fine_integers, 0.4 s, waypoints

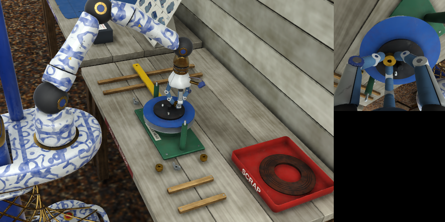R 546 13 134, 0 0 -100, -97 -23 0, 22, tips 0 -19 146, 16 10 147, -17 9 147. Base. Camera -40 -1127 1063, 34 72 -61, 92 -39 6
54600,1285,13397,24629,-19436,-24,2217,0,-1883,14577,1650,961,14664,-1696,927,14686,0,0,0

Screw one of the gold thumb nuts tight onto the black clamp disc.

54618,1299,13705,26040,-17569,52,2583,0,-2098,14608,1772,1025,14671,-1815,992,14698,9,11,1
